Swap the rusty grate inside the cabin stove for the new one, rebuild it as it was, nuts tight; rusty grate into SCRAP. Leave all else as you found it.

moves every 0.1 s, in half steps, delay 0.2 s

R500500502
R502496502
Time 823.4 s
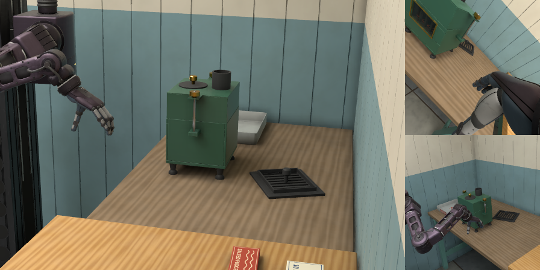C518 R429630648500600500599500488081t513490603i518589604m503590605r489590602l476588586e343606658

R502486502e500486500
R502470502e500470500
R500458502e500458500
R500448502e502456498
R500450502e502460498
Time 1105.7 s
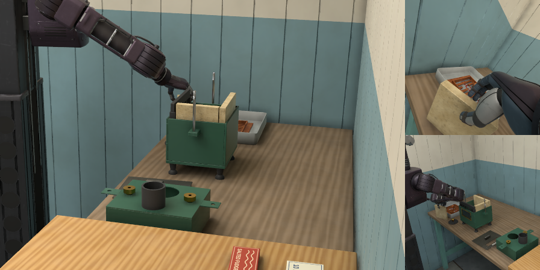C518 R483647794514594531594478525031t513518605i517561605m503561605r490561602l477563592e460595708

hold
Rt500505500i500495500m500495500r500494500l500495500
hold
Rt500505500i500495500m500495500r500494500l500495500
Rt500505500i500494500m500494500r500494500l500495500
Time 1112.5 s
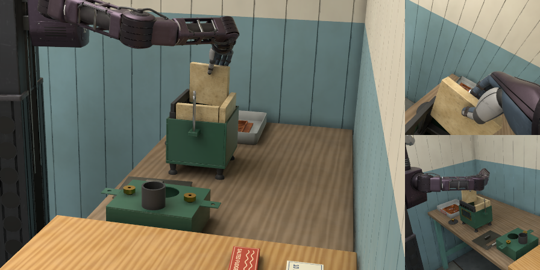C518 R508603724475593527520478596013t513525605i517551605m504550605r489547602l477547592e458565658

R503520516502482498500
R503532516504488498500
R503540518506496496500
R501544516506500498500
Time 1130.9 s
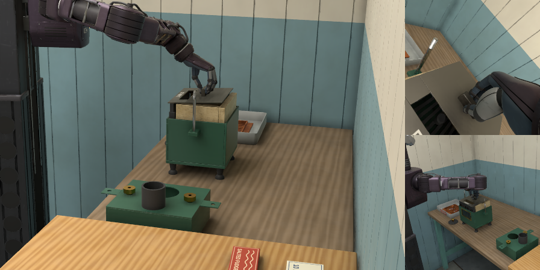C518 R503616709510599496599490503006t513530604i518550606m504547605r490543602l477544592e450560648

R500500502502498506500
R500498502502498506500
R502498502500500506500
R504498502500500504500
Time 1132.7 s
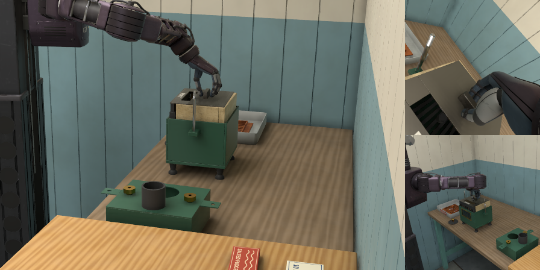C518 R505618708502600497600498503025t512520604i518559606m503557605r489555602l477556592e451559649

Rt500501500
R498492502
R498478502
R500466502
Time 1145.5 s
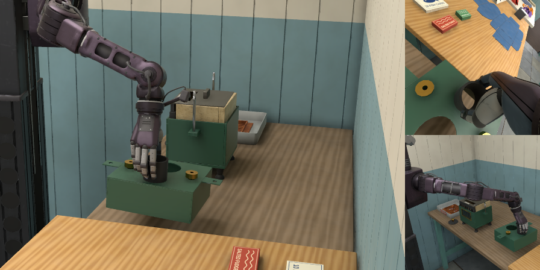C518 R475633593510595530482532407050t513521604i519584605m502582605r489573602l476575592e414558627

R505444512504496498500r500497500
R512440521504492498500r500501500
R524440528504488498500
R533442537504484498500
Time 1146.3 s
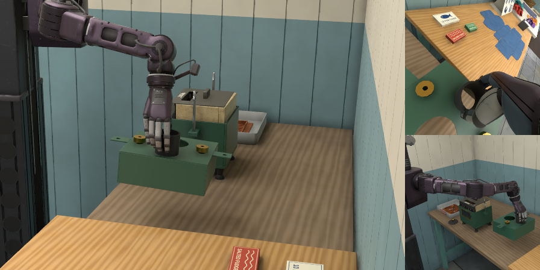C518 R482617600507595532493532406050t513521604i519584605m502582605r489572602l476575592e415555627

R546446550504476498500
R546448550504478500500
R546448548504478500500r501496500
R546446548506478500500r501494500
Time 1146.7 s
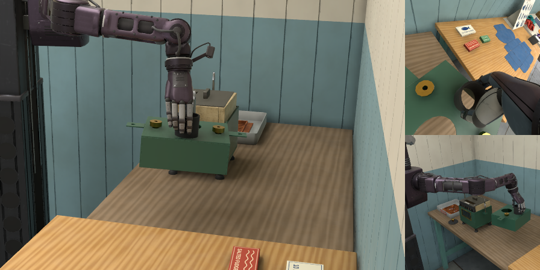C518 R491610608502595532507532406050t513521604i519584605m502582605r489572602l476575592e421553629

R546444548504476498500r500497500e546458522
R548444550504476498500r500502500e546450528
R546444550504478498500e546454530
R544442550506478500500e546458534
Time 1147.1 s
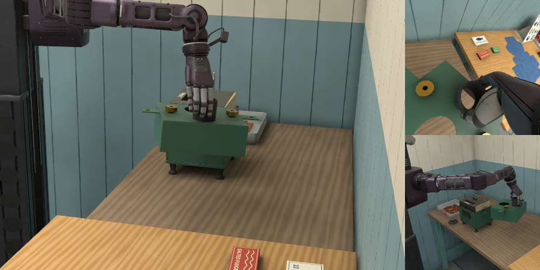C518 R501602617496594533521533408050t513521604i519584605m502582605r490571602l476575592e430548633

R542442551506476500500r500496500e544466533
R540442553504476500500r500494500e539470535
R534442557504476500500r500497500e536474533
R529440560504476500500r500503500e530472532
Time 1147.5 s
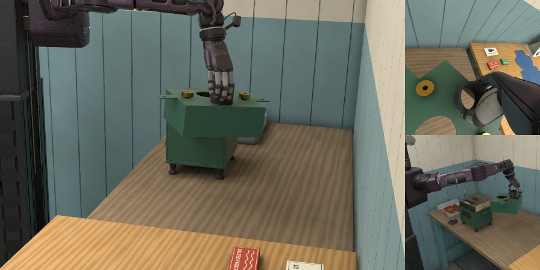C518 R513593628490594533538534414050t513521604i519584605m502582605r489572602l476575592e438539639

R523440564506476500500e526468532
R517440566504476500500e520472528
R511440565504476500500r501494500e516468527
R505442567504476500500r501491499e514468525
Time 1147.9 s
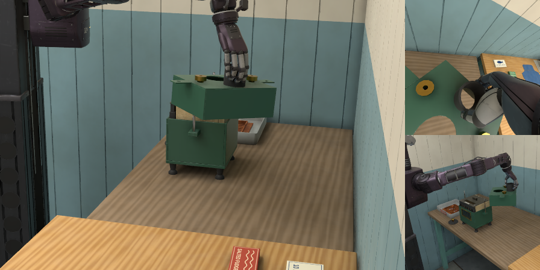C518 R519586638486594531551534421050t513521604i519584605m502582605r489572602l476575592e444534645

R501442568504476502500r500497500e508468525
R495442570504476502500r500503500e506466523
R491444569504476502500e500464522
R486444571504476502500e498468520
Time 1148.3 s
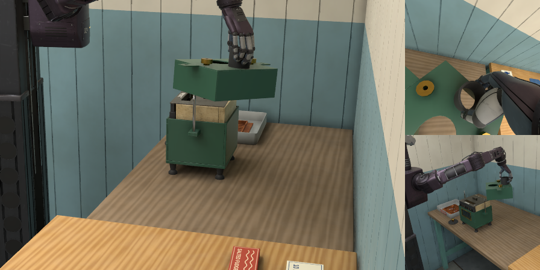C518 R522576653481594528565534432050t513521604i519584605m502582605r489570602l476575592e446527649

R485446569504478502500r500495500e500470520
R485446569504478502500r500492499e500464524
R483446567502478502500r500497500e504466526
R483446569502478502500r501503500e504474524
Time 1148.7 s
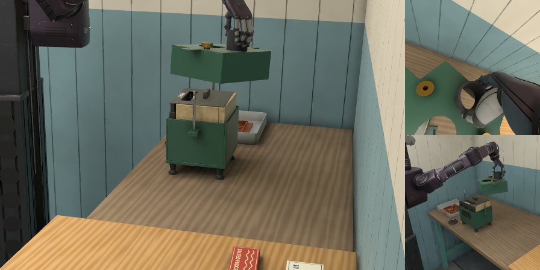C518 R521567666476594525576534444050t513521604i519584605m502582605r489572602l476575592e446520652

R482446571504478502500e504474526
R484448571504478502500e503466534
R484452573504476504500r500496500e503468536
R482458573502476504500r500493500
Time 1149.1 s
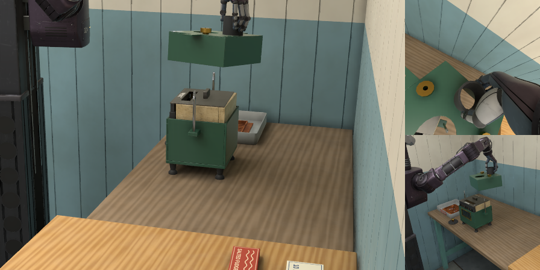C518 R518559680473594521583534456050t513521604i519584605m502582605r490573602l476575592e446514657

R482472575502476504500r500496500
R482488575502476502500r500503500
R485512567502478502500
R488534555502482502500e517508513
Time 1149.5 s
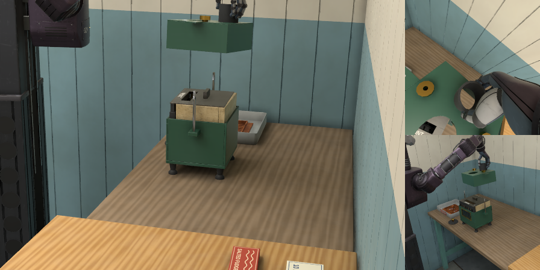C518 R515553694470594516590534471050t513521604i519584605m502582605r489571602l476575592e446509663

R489554539502488504500r500494500e517516507
R492562523502492504500r501492499
R493564512r500497500
R496558506r500503500
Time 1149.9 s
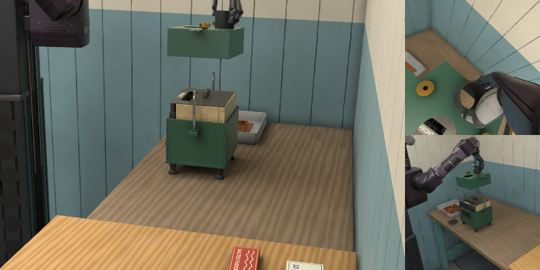C518 R513561705468594512593534483050t513521604i519584605m502582605r489572602l476575592e449510665

R496552504
R496544504
R496534504r501497500
R496528502r501495500
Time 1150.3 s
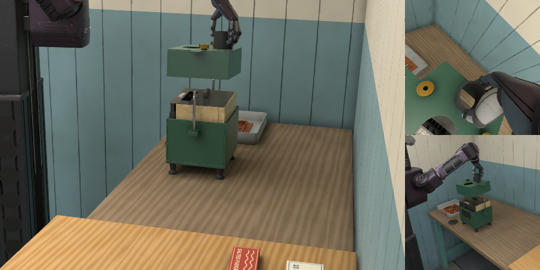C518 R513576707468594512593534485050t513521604i519584605m502582605r489572602l476575592e452516663

R496518502r500497500e512526495
R496510502r500502500e512526495
R496502502
hold
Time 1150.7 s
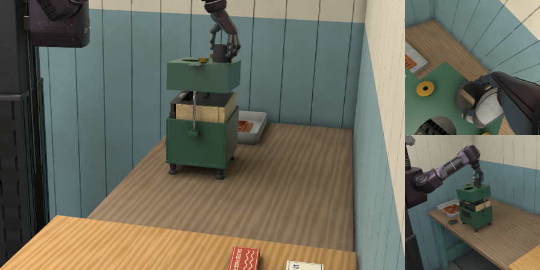C518 R513585707468594512593534485050t513521604i519584605m502582605r490571602l476575592e454520662

Rr500495500
Rr500493499
Rr500497500
Rr500503500
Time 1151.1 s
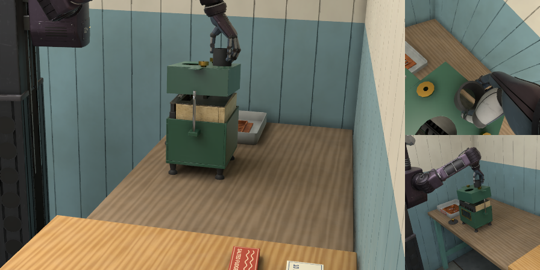C518 R513587707468594512593534485050t513521604i519584605m502582605r490573602l476575592e454522661

hold
R494486502
Rr501497500
R494486504r501494500
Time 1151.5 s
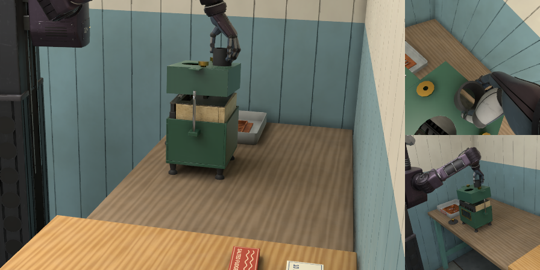C518 R513587707468594512593534485050t513521604i519584605m502582605r489573602l476575592e454522661

Rr500496500
R496486504r500502500
hold
hold
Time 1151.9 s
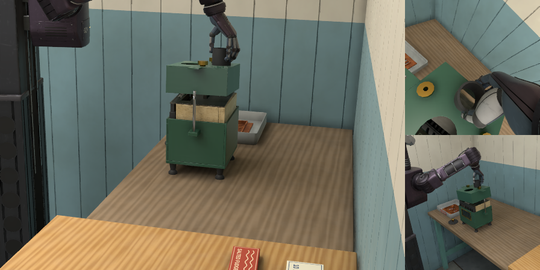C518 R512587707468594512593534485050t513521604i519584605m502582605r490571602l476575592e454522661

R496490504r500496500
R497494508502498504500r500493500
R497496508r500496500
R497496508500498502500r500503500
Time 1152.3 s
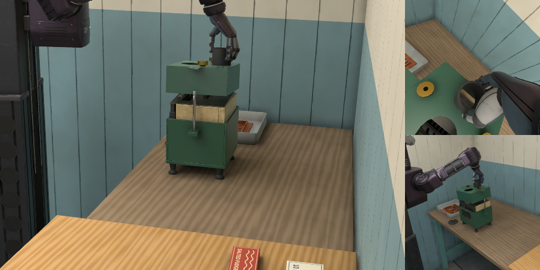C518 R512587707468594512593534485050t513521604i519584605m502582605r489572602l476575592e454522661

R496496504500498504500
R496498502500500506500
R496498500r501495499
R496498502r501492499
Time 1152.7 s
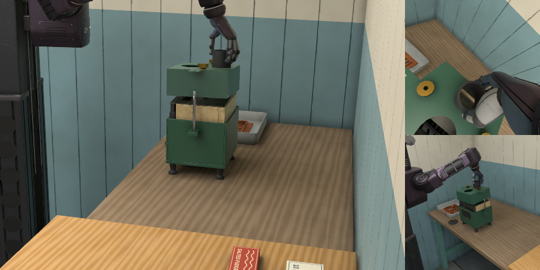C518 R512589708467594511593534487050t513521604i520584605m502582605r489573602l476575592e455523661

R496498500500500504500r500498500
R496498498r500503500
R496496496
R496496496
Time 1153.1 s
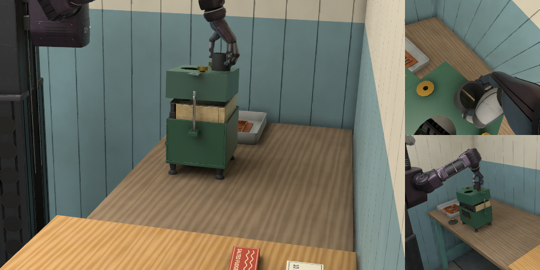C518 R512591708466594511593535486050t513521604i520584605m502582605r489570602l476575592e455524662

R496498496r500499500
R496498498r500496500
hold
Rr500502500
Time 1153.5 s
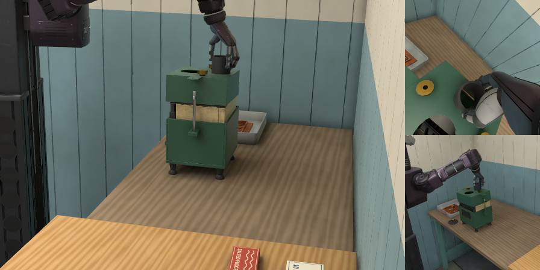C518 R512593706467594511593535486050t512521604i520584605m502582605r489573602l476575592e455525661

hold
hold
R496488500r500498500
R498488500r500495500
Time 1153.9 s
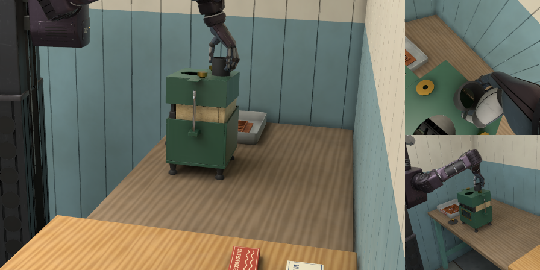C518 R512594706467594511593535486050t512521604i520585605m502582605r489573602l476575592e455526661

R498490500500498504500r500497500
R498490500r500503500
R498492500
R498490500
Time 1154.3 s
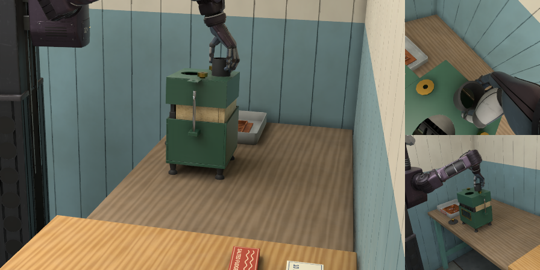C518 R512594706466594511593535487050t513521604i520585605m502582605r489570602l476575592e456526660

R498490500r500496500
Rr500492500
Rr500496500
Rr500504500
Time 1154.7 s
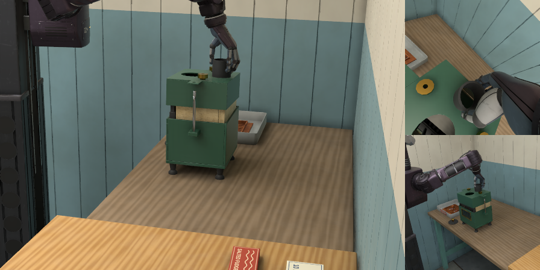C518 R513595705466594510593535487050t513521604i520585605m502582605r489571602l476575592e456526660

hold
hold
R496490502r500497500
R496492500r501493500
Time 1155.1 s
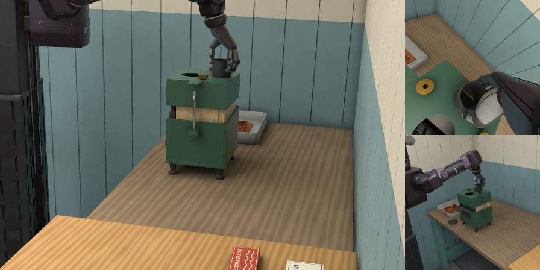C518 R513595705466594510593535487050t513521604i520585605m502582605r489573602l476575592e456527660

R496496500r500495500
R496498502r500503500
R496500502
R496500502
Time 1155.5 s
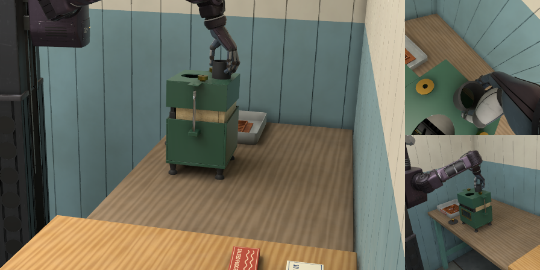C518 R512596705466594510593535487050t513521604i520585605m502582605r489570602l476575592e456527660

R498498502r500499500
R498498502r500495500
R498498502e504518496
R496498502r500502500
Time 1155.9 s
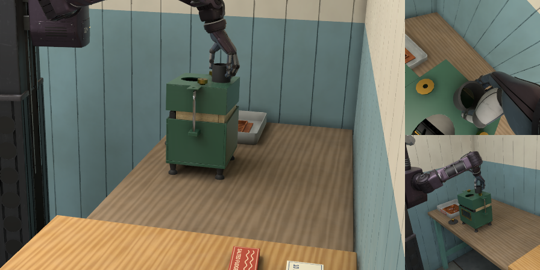C518 R512599705466594511593535487050t513522604i520585605m502582605r489572602l476575592e456528660

R496500502
R496500502
R496500502r500499500
R496498502r500496500
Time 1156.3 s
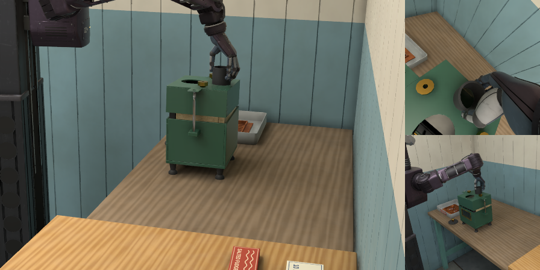C518 R513601705466594511593535487049t513522604i520585605m502582605r489572602l476575592e457531659

R496498500500500504500
R496498502r500502500
R496496502
hold
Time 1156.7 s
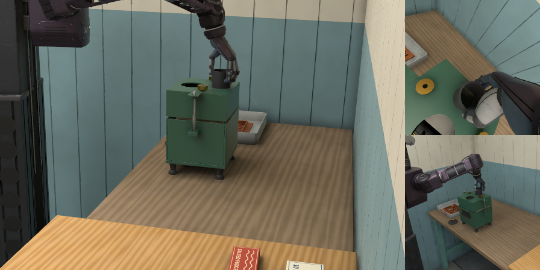C518 R512603705466594510593535487050t512522604i520585605m502582605r489570602l476575592e457532659

Rr500498500
R498490504r500495500
Rr500497500
Rr500503500
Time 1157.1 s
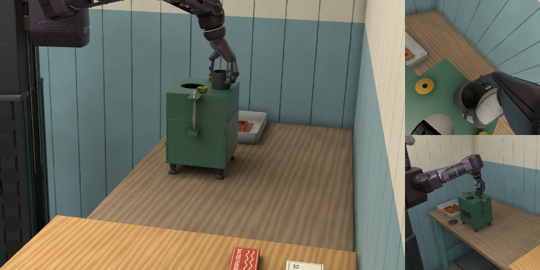C518 R512604705466594510593535487050t511522603i520585605m502582605r489572602l476575592e457533659

R498494502
R498496502
Rr501495500
Rr501492499
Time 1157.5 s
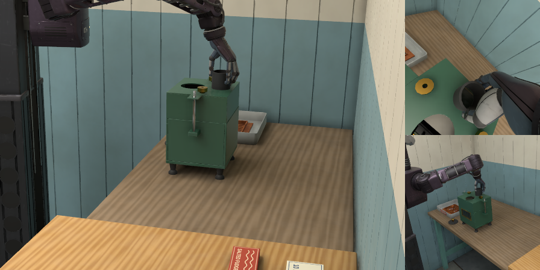C518 R512604705467594510593535487050t511522603i520585605m502582605r489573602l476575592e457533659

Rt509546469r500497500
Rr500505500
R500488502500500504500
Rm501477497r500503500
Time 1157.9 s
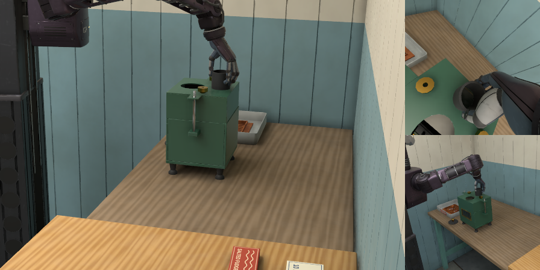C518 R512604705467594510593534487049t511521604i520585605m502582605r490569602l476575592e457533659

Rr500492499
hold
Rt510546469r500499500
R498486502500500504500r500506501
